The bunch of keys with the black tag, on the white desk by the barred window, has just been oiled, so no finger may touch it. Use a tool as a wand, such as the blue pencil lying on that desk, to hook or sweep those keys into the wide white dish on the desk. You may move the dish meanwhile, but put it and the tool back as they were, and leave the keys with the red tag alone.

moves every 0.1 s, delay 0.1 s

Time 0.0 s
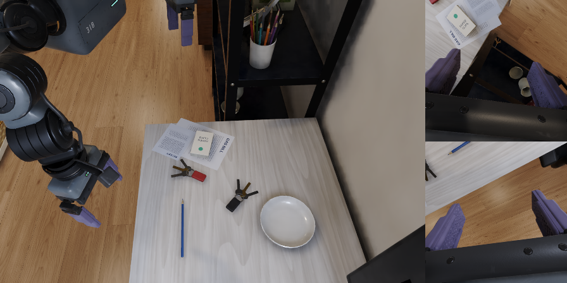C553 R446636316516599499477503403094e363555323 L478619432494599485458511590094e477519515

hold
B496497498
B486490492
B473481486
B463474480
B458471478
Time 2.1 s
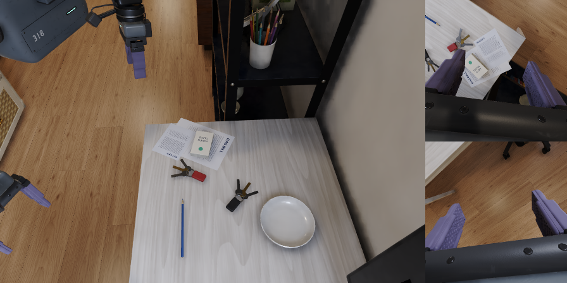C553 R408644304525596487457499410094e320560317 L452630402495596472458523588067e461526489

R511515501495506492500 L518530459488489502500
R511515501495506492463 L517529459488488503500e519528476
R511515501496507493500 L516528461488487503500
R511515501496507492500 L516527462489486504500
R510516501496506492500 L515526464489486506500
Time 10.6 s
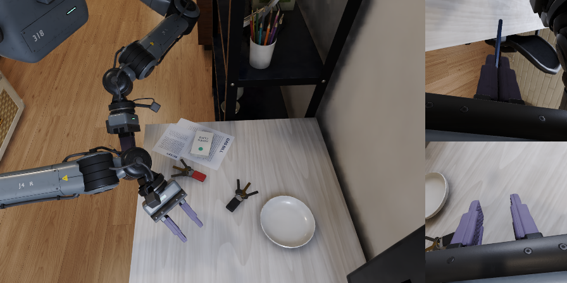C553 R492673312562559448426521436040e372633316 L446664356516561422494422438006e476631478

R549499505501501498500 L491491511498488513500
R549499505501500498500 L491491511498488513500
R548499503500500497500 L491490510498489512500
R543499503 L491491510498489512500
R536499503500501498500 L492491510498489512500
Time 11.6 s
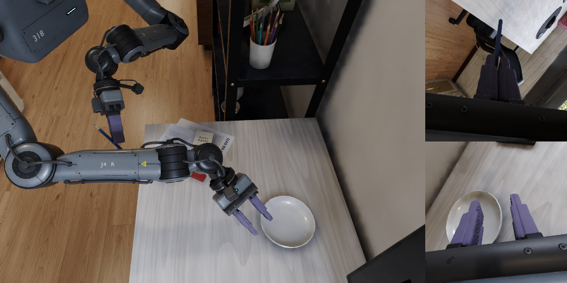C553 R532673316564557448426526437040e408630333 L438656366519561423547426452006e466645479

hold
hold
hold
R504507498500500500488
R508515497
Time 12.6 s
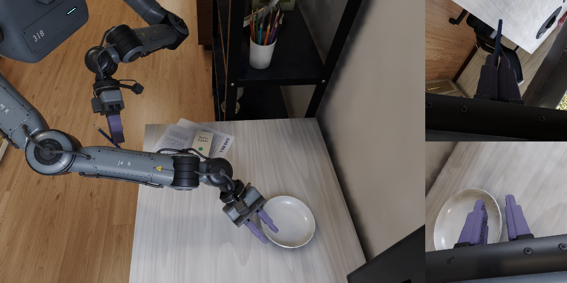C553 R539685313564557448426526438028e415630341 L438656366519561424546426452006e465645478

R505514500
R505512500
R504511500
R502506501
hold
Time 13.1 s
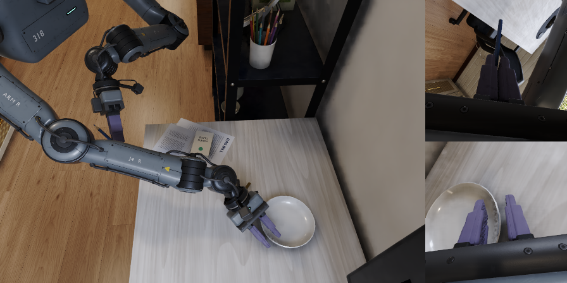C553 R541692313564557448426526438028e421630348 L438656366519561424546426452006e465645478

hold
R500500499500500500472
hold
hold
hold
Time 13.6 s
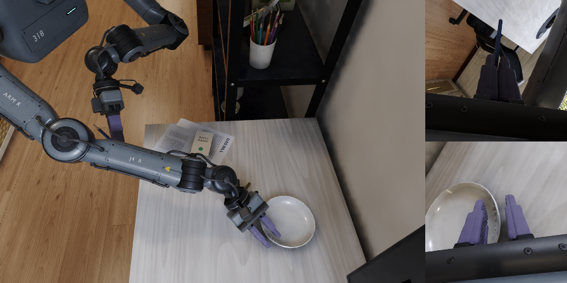C553 R541692313564557449426526438026e421630349 L438656366519561423546426452006e465645478

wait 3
R500500500
hold
hold
R500493500
R499484500
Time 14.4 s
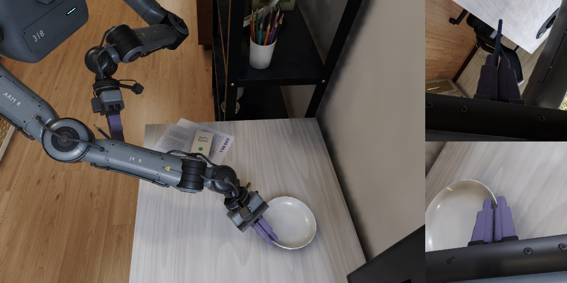C553 R541692313564557448426526437006e421630349 L438656366519561423546426452006e466645479

R495473499
R487469499500499499500
R470476499
R455486499
R447495500500499500500
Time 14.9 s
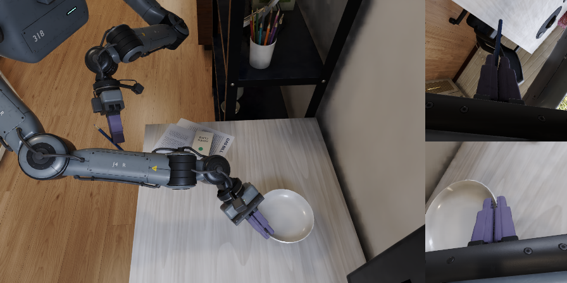C553 R532679313564557449427526437006e405632331 L438656366519561423546426452006e466645479

R447499500
R447501499
R446501499501499499500
R445501499
R445501499500499500500 L502500500500499500500
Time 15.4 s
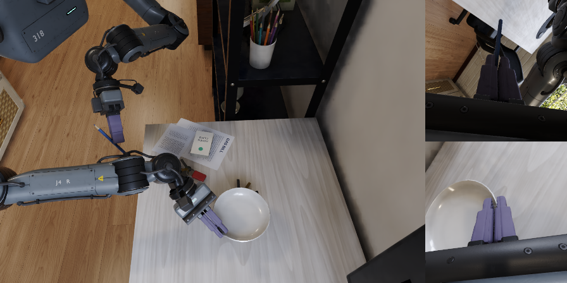C553 R502678313566557450428526435006e377632317 L438656366519561423547426452006e466645479

R447501500500499500500 L511501498499496503500
R447501500 L521503495497493506500
R446501500500499500500 L530504494496490508500
R445501499 L537504493495487510500
R446501499 L539504492493486511500
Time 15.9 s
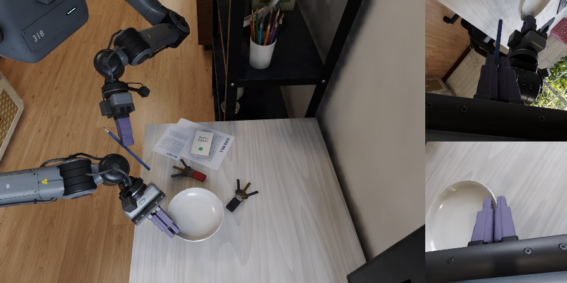C553 R475678313566557451429526434006e357624310 L447657365522561424557428460006e467645482

R446501499500499500500 L541505493493486511500
R446501500 L541505494493487510500
R446501499500499499500 L541505494493487510500
R447501499 L541505494493487511500
R447500499500499500500 L541506494493487511500e500500503
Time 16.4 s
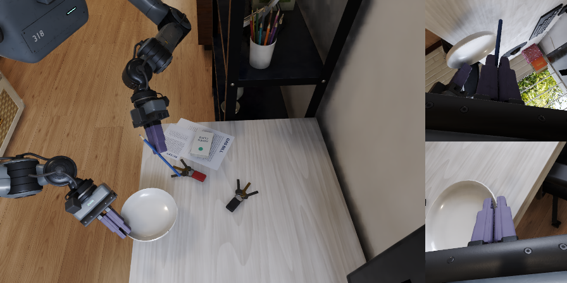C553 R442679313568556453431526433006e332602307 L471660360530556423580441488006e467647488

R447500499500499500500 L542505494493487510500
R448501499 L542505495492487510500
R455508499500499499500 L541507496492487511500
R465517499 L542507496492487511500
R481526500 L542506496492487510500
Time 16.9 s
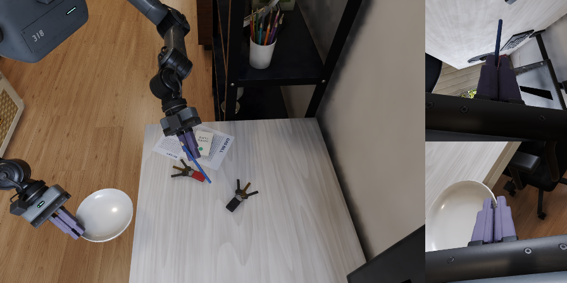C553 R415681313569556454432526431006e325590309 L494663357538552424590459517006e465647487

R494532501 L539508497492488509500
R502531501 L529513498494491507500
R504525500 L518517499496495504500
R505518500 L508518500498497502500
R505513501 L502515500
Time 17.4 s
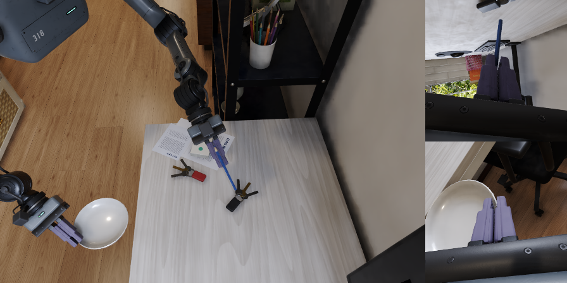C553 R413695313569556454432526431006e327602309 L510669356543550425590474535006e464649485

R504506500 L500509499
hold
R500499500 L500500500
hold
L500501500
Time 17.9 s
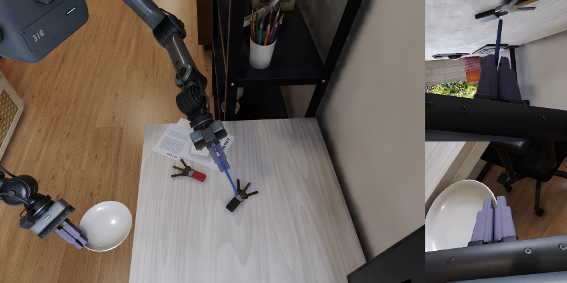C553 R414699313569556454432526431006e328605309 L510673356544549425590474536006e463650484

R502500500 L502504498
R503500500 L503507497
R504499500 L503507497
R503499500 L502507498
L502506498500501500500
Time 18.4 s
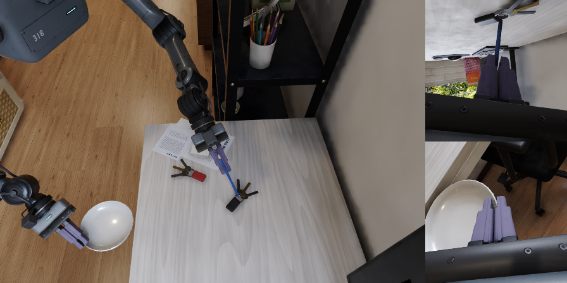C553 R415699313569556454432526431006e328606309 L511676355544549425590474536006e462650483

L502506498
L498503498
L492501497500501500500
L485500496500503501500e500500502
L480500496500504501500
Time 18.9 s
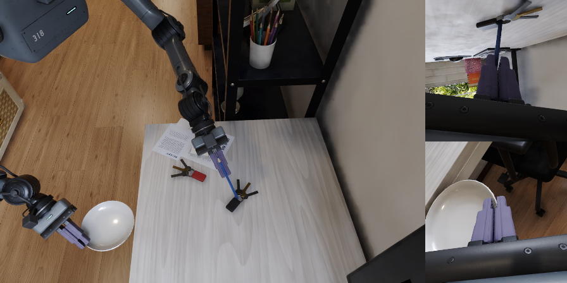C553 R416699313569556454432526431006e328606309 L510678354542550424591475534006e462650483

L476500495500504500500
L471501493500505500500
L469500493500506500500
L470499493500506500500
L470499493500506500500
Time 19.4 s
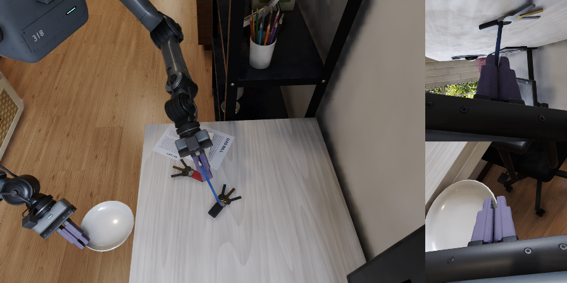C553 R416699313569556454432526431006e328606309 L495678351535550421593475525006e459652483

L469500492500506500500
L469500492499505500500
L470500493499505500500
L469500493500506500500
L469500492501506501500e498501496
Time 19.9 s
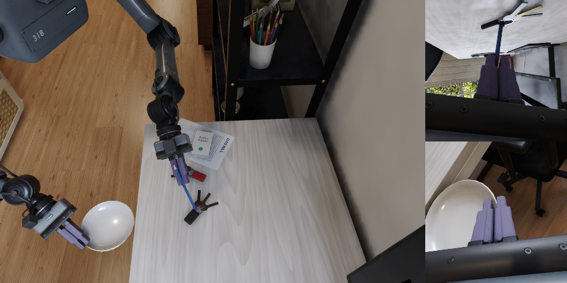C553 R416699313569556454432526431006e328606309 L478678347527549417595474516006e456655482

L470500492500506501500
L470499492500506500500
L469500493500506500500
L469500493500506500500
L471500493500505500500
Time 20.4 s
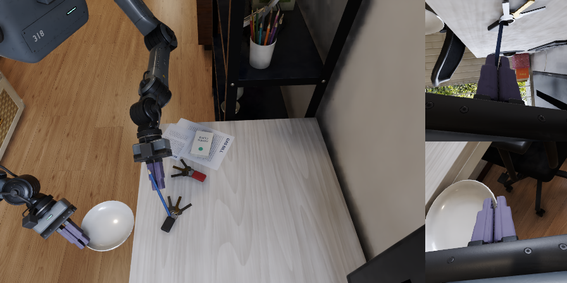C553 R416699313569556454432526431006e328606309 L463678343518549415597475506006e454655480

L472500494500505500500
L475500495500505500500
L479500497500504500500
L480500499500503501500
L480500499500503500500
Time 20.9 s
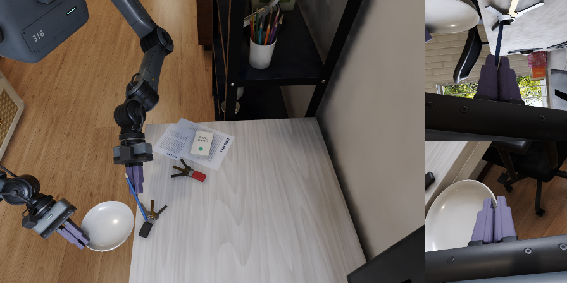C553 R416699313569556454432526431006e328606309 L448678340510549414597475497006e451657477

L480501499500504500500
L481501499500504500500
L484503499500503500500
L487504500500502500500e499500499
L489505500500502500500e500499500
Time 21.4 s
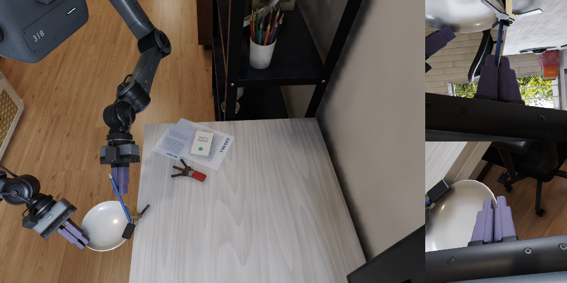C553 R416699313569556454432526431006e328606309 L438679340505549413596475491006e449658476

L490506500500502500500
L489506500500502500500
L489504500500502500500
L489503500500502500500
R501499500 L490503500500502500500
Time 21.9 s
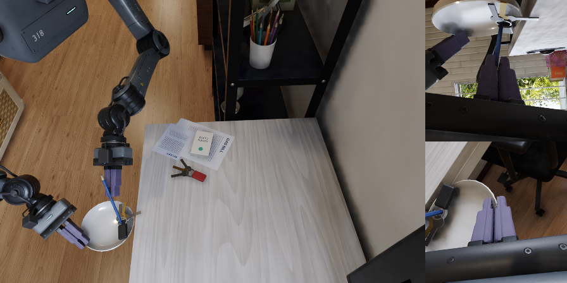C553 R416699313568556454432526431006e328606309 L431682340502549413596475487006e447659476

L489502500500502500500
L489502500500502500500
L490501500500502500500
L492501500500502500500
L495501499
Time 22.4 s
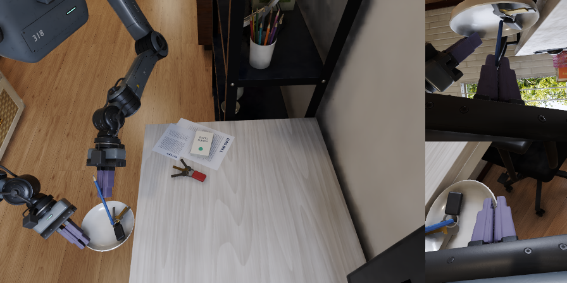C553 R416699313569556454432526431006e328606309 L426683340499549413595475484006e446659476

L498499500
R499499500500500500500 L499494503
R499498500499500501500 L499489506
R499498500498500502500 L498484506
R498497500498500502500 L498480505
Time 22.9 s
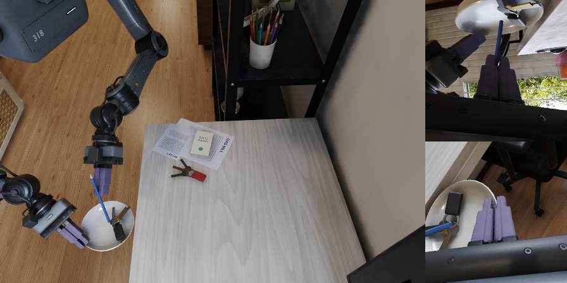C553 R415699313568557453432525431006e328606309 L424680341498549413595475483006e446659476

R498496500497500503500 L499475503
R498496500497500503500 L500473501
R499497500498500502500 L501477500
R499498499 L500485500
L500492499
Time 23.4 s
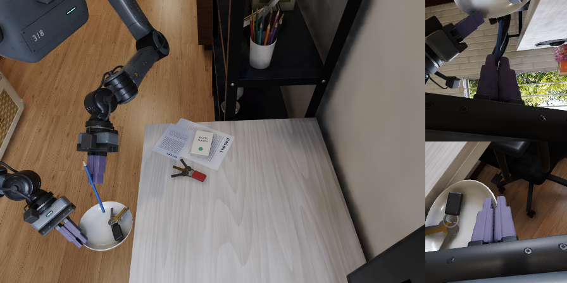C553 R414697313564558450431517430006e328605309 L424667343498549413595475483006e448658475

R500499500500500500500
hold
L500500500
R500499500 L500499501
R499495500 L504496507501500495500e509496503
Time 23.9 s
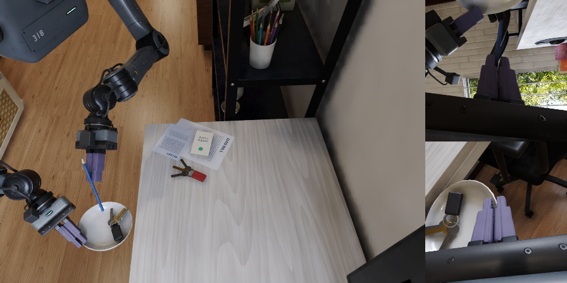C553 R414697313564558450431516430006e328605309 L424666343498549413595475483006e448658475

R499489500 L510492514502501490500
R499482501 L514489520504502486500
R499476500 L515487522505502484500
R501469500 L514488521506503484500
R506464500 L513490519506504484500
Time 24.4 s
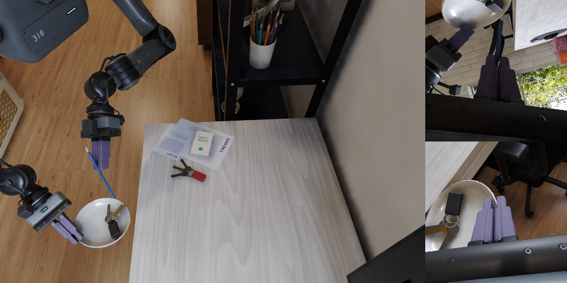C553 R414688313564559450431516430006e326595309 L430660352507554416587455479006e456654478

R521468499500501499500 L511492517505505484500
R535477500 L509495515505506484500
R544487501500501499500 L507497513505507485500
R547495500 L505498511505507485500
R548498500501501499500 L503499509505508486500
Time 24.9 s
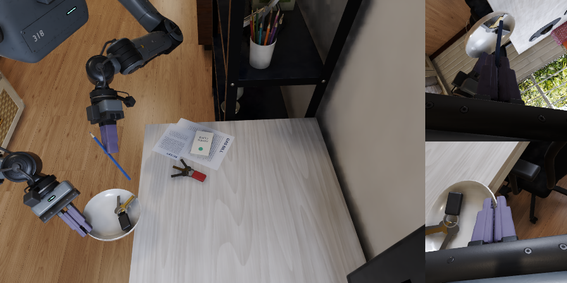C553 R427676313563558449430516431006e328594308 L435657360514558420569436466006e461650480

R548498501 L502500508505509486500
R548499500501501500500 L501502507504509486500
R548499500500501500500 L501503507504509486500
R548499501e537531503 L501503506504510486500
R548499501501501499500 L500503506504510486500
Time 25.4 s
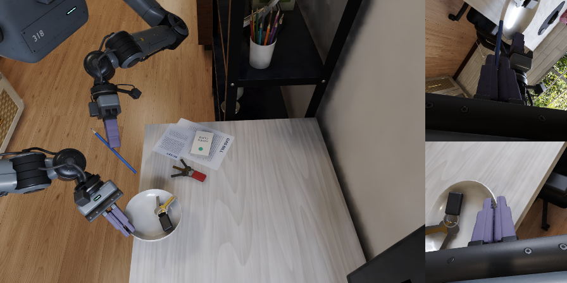C553 R456676313562558447428515432006e346616308 L436658365518560422540423450006e467644480

R548498501 L501503506504510487500
R548499501 L501503506504510487500e513484502
R548499501500501500500 L502503506504510487500e513483502
R548498500 L503503506504510487500e511486502
R548498501500501499500 L502503505503508489500
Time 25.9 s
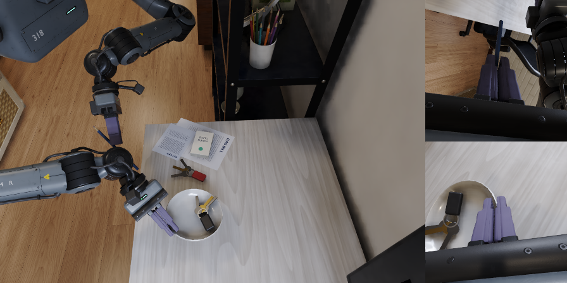C553 R480676313561558447427516433006e364628312 L436659368519561423512421440006e472637481

R548498501 L501502504502505493500
R548499501 L501501502501503496500
R548499500500501499500
R548498500
R548498501
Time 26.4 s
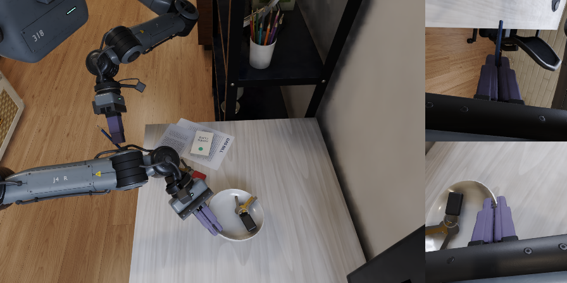C553 R507675313560558445426515435006e388632321 L437660370520561424496423437006e475633481

R547498500500501499500
R546499500
R542500500
R536503500501500498500
R525511500
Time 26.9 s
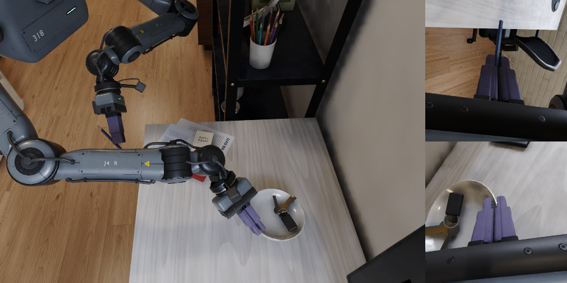C553 R533675314559558444425515436006e412628335 L437660370520561424497423437006e475634481

R514519500501500497500
R505523499502500497500
R501522498502500497500
R500517498502500497500
R500512499
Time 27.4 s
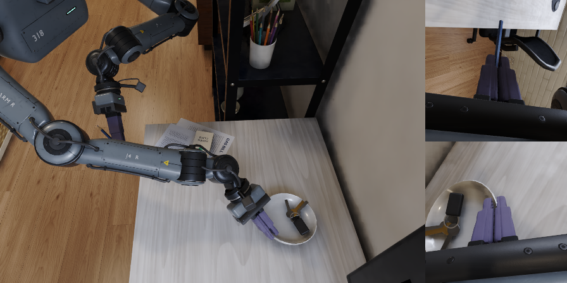C553 R540685314561558446425520437006e420628345 L437660370519561424497423437006e475634481

R500509500502500498500
R500508500502500497500
R499508499502500497500
R500507500502500499510
R500504500501500500509
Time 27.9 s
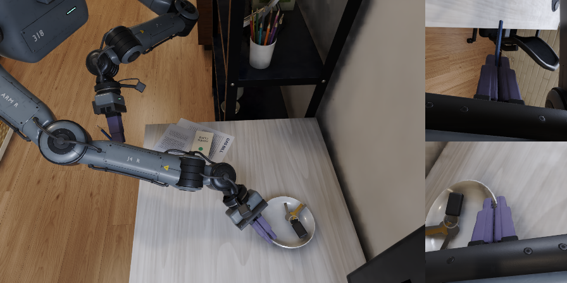C553 R540691314563557448426525438006e420630348 L437660370519561424497422437006e475634481

hold
hold
hold
R499500499
R498500498
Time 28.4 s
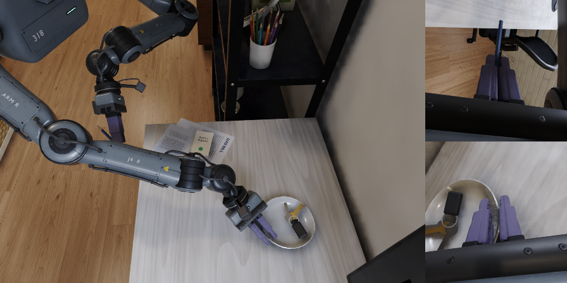C553 R540692314563558448426526438015e420631347 L437660370519561424497422437006e475634481

hold
hold
hold
R497491499 L504503495501504496500
R494482498500500500516 L508507489502508492500
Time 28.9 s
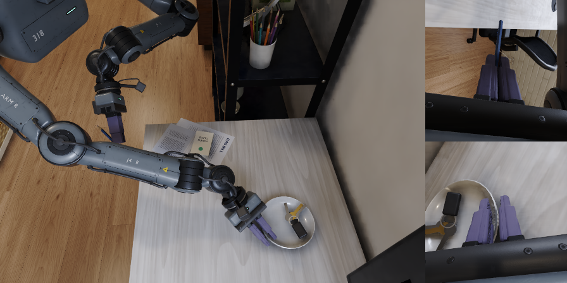C553 R540692313563558448426526438015e419631347 L437660370519561424497423437006e475634481

R492475498 L513510485502511489500
R490472500 L515511484502512488500
R485467504 L516512484502512487500
R477465506500500500540 L516512484502513487500
R466474504500500500540 L516511483502513487500
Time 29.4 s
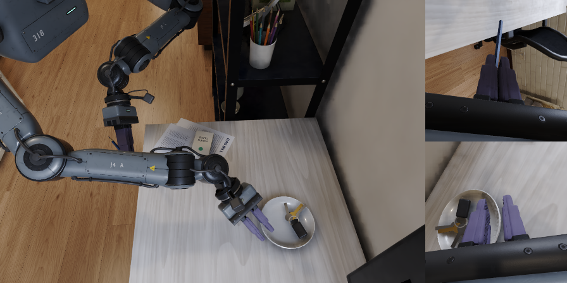C553 R534678314564557448426526438028e411630335 L444666362517561423469429437006e479625480

R457485500499500501540e460510476 L517511483501513487500
R450495497499499502537 L517511483501513487500
R449501496499499502500 L517511483502512487500
R449503495499500502500 L518511482502512486500
R449504495500500502500 L519511482501512486500
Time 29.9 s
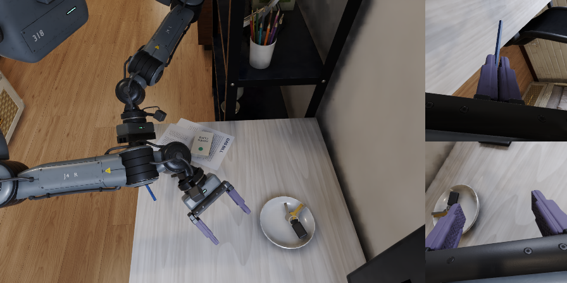C553 R508670314563558448426523436094e384633320 L454673351513560421435445448006e481616474

R449504495500499502500 L519510483501512487500
R448504495500499502500 L519510483501512487500e498487485
R448504495499500502500 L520510482501512486500
R449504495499500502500 L520509481501512486500
R449504495500499502500 L520509481501512487500
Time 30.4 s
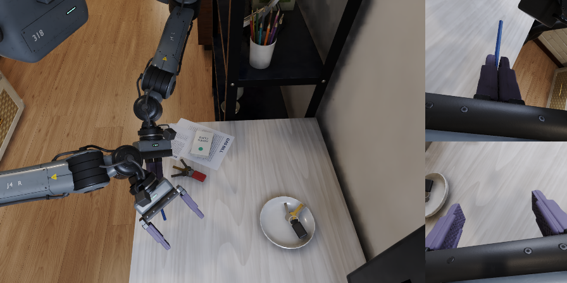C553 R482671311562559448426520436094e364630313 L464678342510559420415464463006e480611467

R449504495500499502500 L520509480501512487500
R449503495500500502500 L520509480501512486500
R449504495499500503500 L520509480500512486500
R449504495499499502500 L520511480500512487500
R450503496500499502500 L518514482500510488500
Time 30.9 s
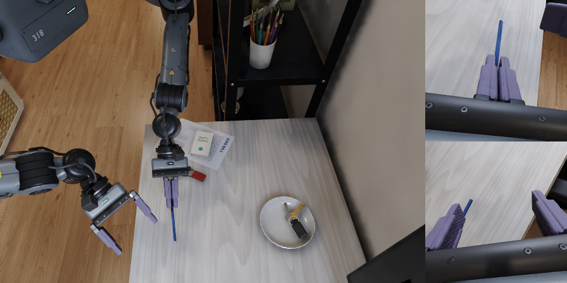C553 R454673309560561448426517435094e341613308 L475683331506558419402488484006e474609456

R455502496500499502500 L510519489500506493500
R462502497 L504523497500502497500
R473502498 L502520500
R484501499499500501500 L500513500500500500516
R493500498 L500506500
